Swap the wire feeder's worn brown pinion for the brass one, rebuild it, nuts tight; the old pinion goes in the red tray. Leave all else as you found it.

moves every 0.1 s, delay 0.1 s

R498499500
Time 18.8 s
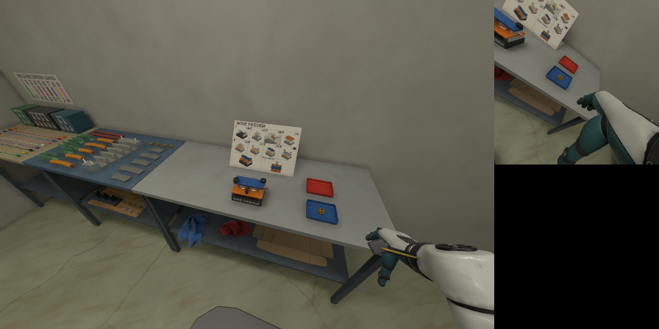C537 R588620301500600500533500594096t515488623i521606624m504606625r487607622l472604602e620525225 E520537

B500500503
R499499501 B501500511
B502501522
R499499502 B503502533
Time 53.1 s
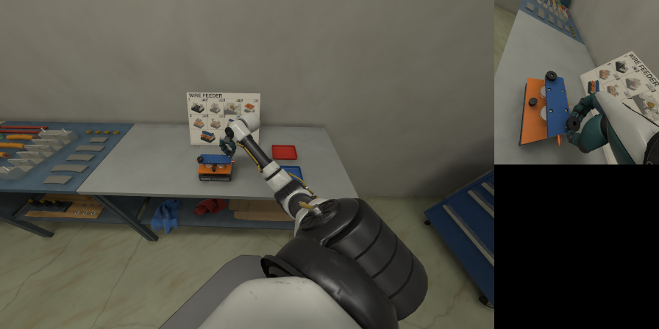C547 R478636397499600500422499562021t515528624i524565625m506563625r490542557l478541551e537614319 E457547

R532504493500521500500
R549522490500530500500
R559537489500537500500
R562547488500540500500
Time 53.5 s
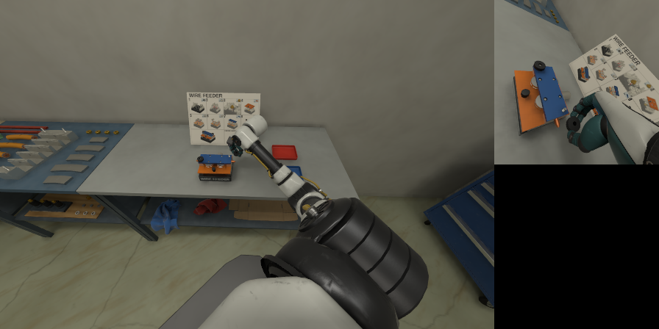C547 R491638395500600500441500581021t514528624i524565625m506564625r490542556l478541551e550615314 E457547

R559549489500539500500
R547542491500531500500
R535534493500523499500
R520524496500514499500
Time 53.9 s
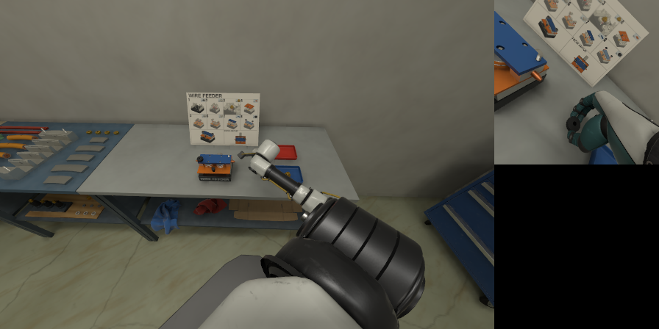C547 R514657392499600500490500599021t514528624i524565625m506564625r490542556l478541551e565616303 E457547

R508514498500507499500
R501506499
hold
hold
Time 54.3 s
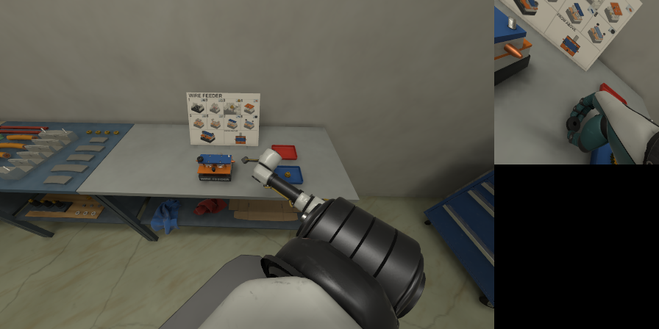C547 R520665391500600500504500600021t514528624i524565625m506563625r490542556l478541551e566618299 E457547

R499498499t502510498i499495499m500496499r500501500
R499497499t501503500i500498500m500499500
Rt500499500i500501500m500501500r500499500
R499495500t499497500i500503500m500503500r500499500
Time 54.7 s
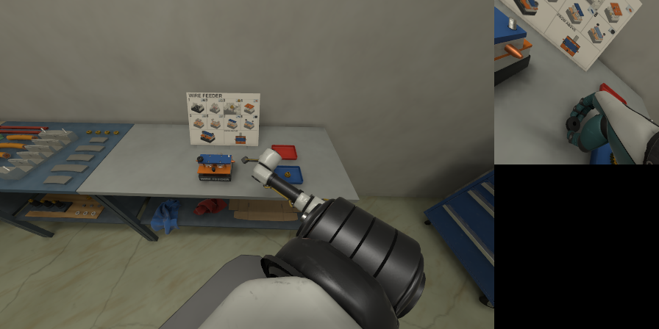C547 R520664390500600500504500600023t514527625i524566625m506564625r490543556l478541551e566618299 E457547

R498488499t499495500i500505500m500505500
R495479499t500493500i500507500m500508500r500499504l500500503
R484466500500503500500t501496500i500505500l500499503
R469454500500506500500r500499507l501498506
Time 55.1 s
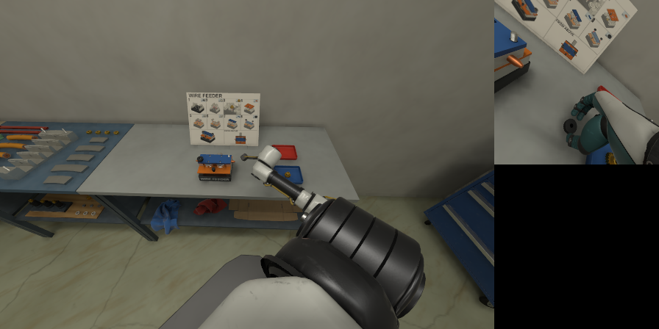C547 R519659390500600500504500600035t514521624i524572625m506571625r490541558l478541553e567617300 E457547

R452447500500509500500l500499503
R440450500500511500500r500500504l500500503
R433462500500513500500l500500502
R433477499499513499500r500500502l501499503
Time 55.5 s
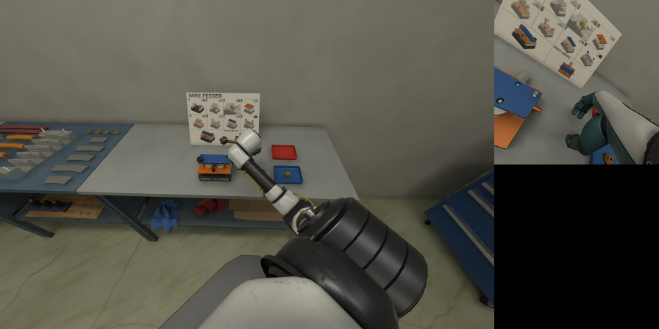C547 R499639391499600501518500598038t515520624i524573625m506573625r490540564l478540557e542623305 E457547

R433488498499513499500l500500501
R434494499500512500500l500500501
R434497498501512500500
R435498498501512500500
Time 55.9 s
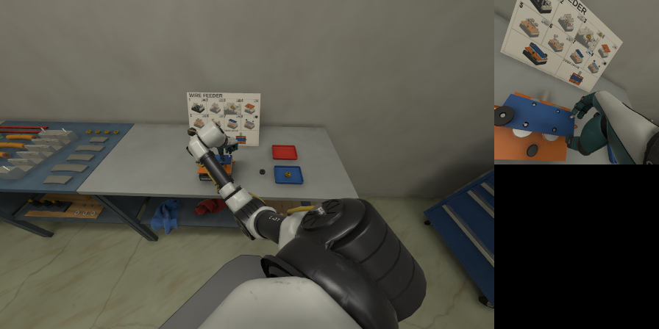C547 R472635391500600499536501593038t515520624i524573625m506573625r490540566l478539559e505620305 E457547

R440498498500512500500
R446498499500511500500
R462498499501507500500
R477499498501504501500
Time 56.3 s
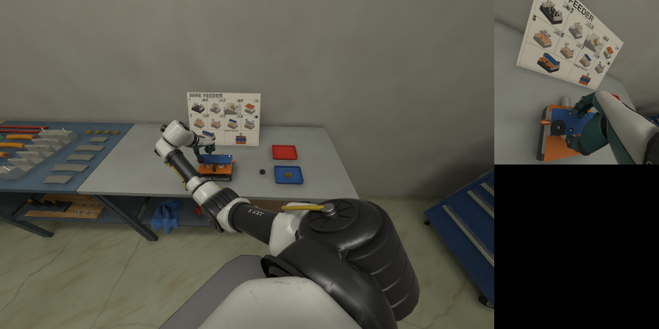C547 R448635391500600499551500586038t515520624i524573625m506573625r490540566l478539559e483607305 E457547

R490499498500502501500
hold
hold
hold
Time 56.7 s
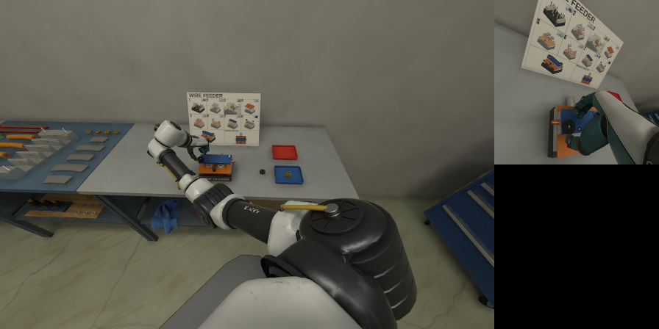C547 R444635390500600500553500585038t515520624i524573625m506573625r490540566l478539559e479602306 E457547

hold
R500505498
R499510498
R500512498
R500509498
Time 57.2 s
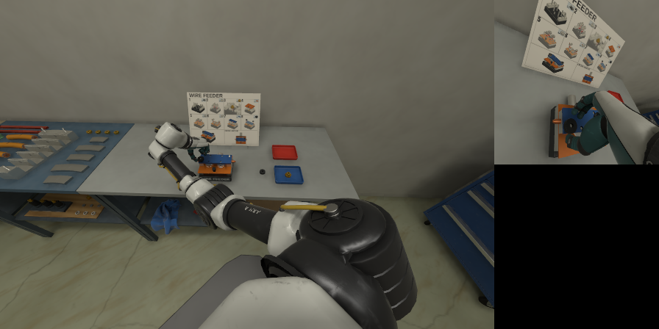C547 R444638390500600500553500585038t515520624i524573625m506573625r490540566l478539559e479603306 E457547

R500505498
hold
R500498499
hold
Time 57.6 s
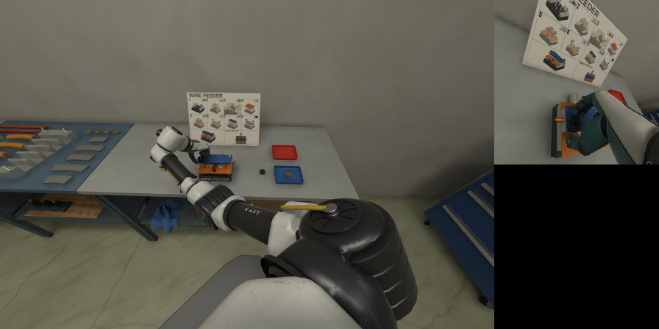C547 R444641390500600500553500585038t515520624i524573625m506573625r490540566l478539559e479603305 E457547

hold
Rt500512500i500488500m500489500
hold
Rt500505500i499494500m500495500
Rt501509497i499496498m500497498r500500499l501500499
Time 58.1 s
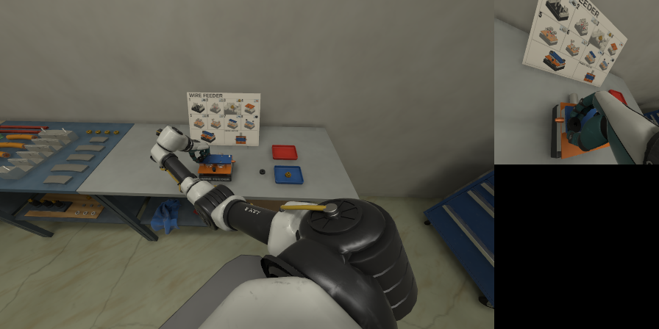C547 R444640390500600500553500585024t515527625i524565626m506566626r490540566l478539559e479603306 E457547

Rt503522492i498491496m499491495r500500497l501500497
Rt504533486i498485494m499485493
R500498498501497500500i498484495r500500497l500500497
R501497499501490500500t504531487i497483495m500485494r500500497
R501497499500485500500l500501498
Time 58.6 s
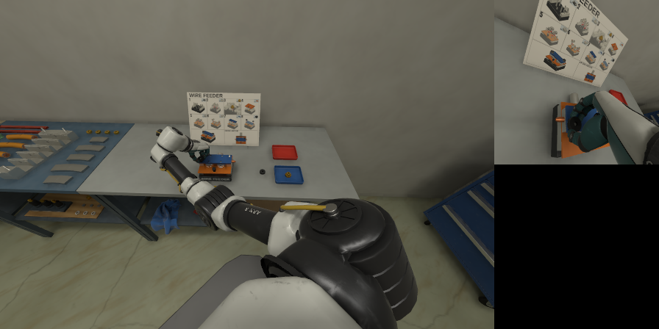C547 R444641390500600500551500586020t515530624i525565625m506565624r491540563l479539556e480604305 E457547

R501497499500484500500r500500497l501501498
R501497499500483500500t502528489i497485495m500487495l501501498
R501498499501482500500t500522492i498488496m500491496r499500497l500501498
R501498499501480500500t500525491i498487496m500489496l500500498
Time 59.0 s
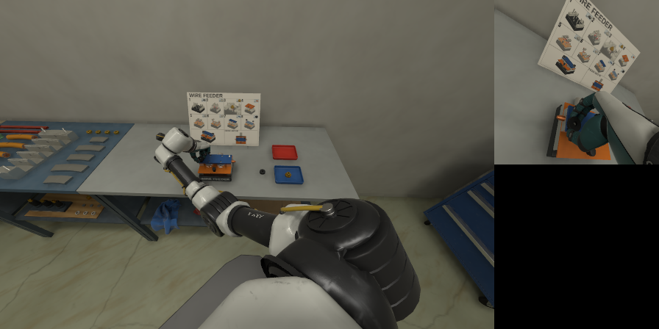C547 R444641390500600500531500595020t517530624i524565625m506565625r491540559l479540554e483609303 E457547

R501498499500477500500t500528489i498485495m500488495r500501498l500501498
R501498499500473500500t501531487i497483494m500486494l500501499
R501498499500467500500
R500498499500461500500r499501499
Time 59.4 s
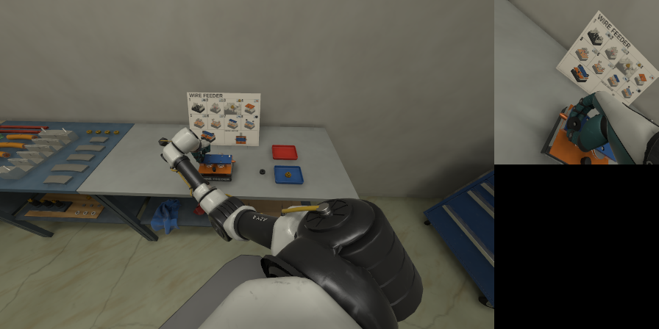C547 R444641390500600500498500600020t516530624i525565625m506565625r490541557l479541551e489613302 E457547

R500498499500456500500t500531487
R499498499500464500500
R499497499500480500500i497484494r500502499
hold
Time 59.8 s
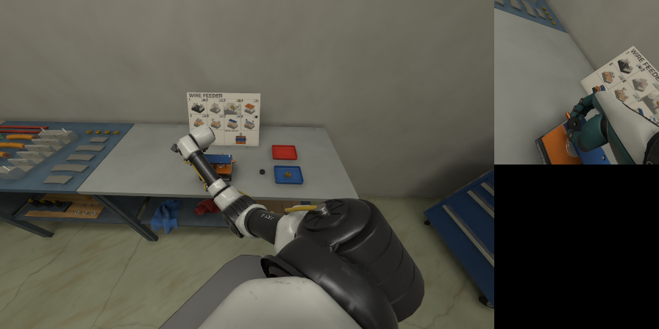C547 R444641390500600500446500584020t516530624i524565625m506565625r490542556l478542551e497616306 E457547

hold
hold
Rt500516495i498492498m500493497
Rt501500500i500500501m500499500
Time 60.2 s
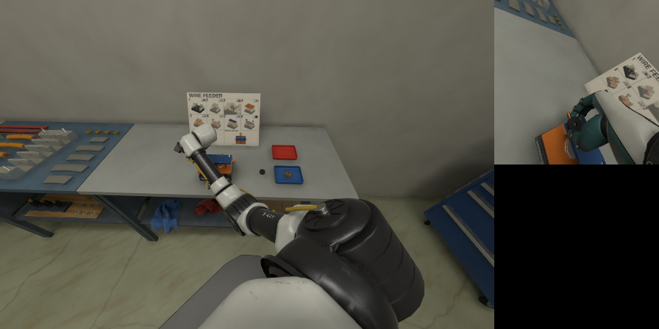C547 R444641390501600500441500581020t515530624i524564625m506565625r490543556l478542551e498616307 E457547

Rt500498500i500502500m500502500
R500498499t500497500i500504500m500504500
Rt500491500i500509500m500510500r500498502l500499501
Rt500491500i500508500m500509500r500499503l500500503
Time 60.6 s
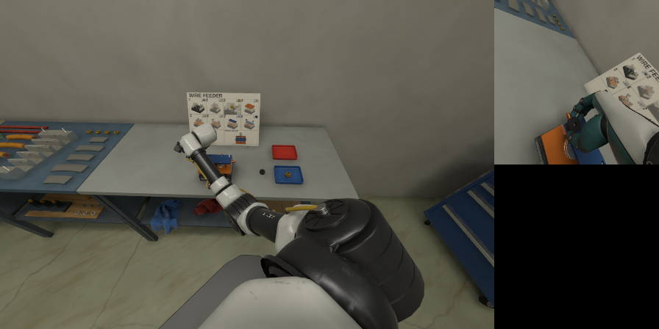C547 R444640390500600500441500581026t515526624i525567626m506567625r490543556l478542551e498616307 E457547

Rt500494500m500504500r500498506l500499504
Rt500499500i499501500r500499504
R500499504i499500500r500497504l501498504
R499499515r500498503
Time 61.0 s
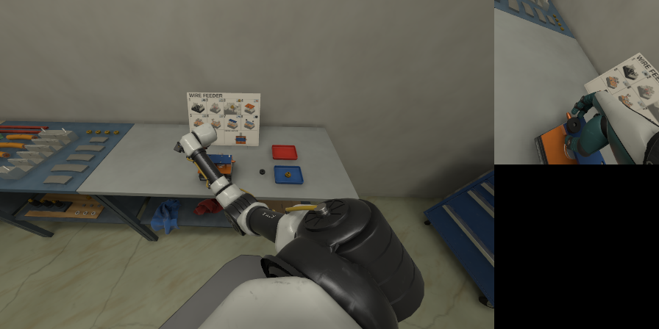C547 R444640390500600500441500581041t515518624i524575626m506575625r490541561l478541555e498616307 E457547

R497498520r500499503l501499503
R496498518
R493498513501500501500t500507500r500501501
R489498509t501510500r500501501l500500501
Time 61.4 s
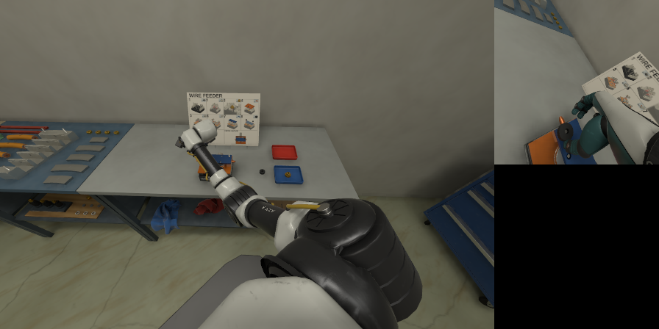C547 R443641397501600499441501581048t514512625i524574626m506574625r490539565l479539559e496611312 E457547

R485498503t503511499r500501501
R483498496t505510499
R484498490t507507499
R489498484t508502500
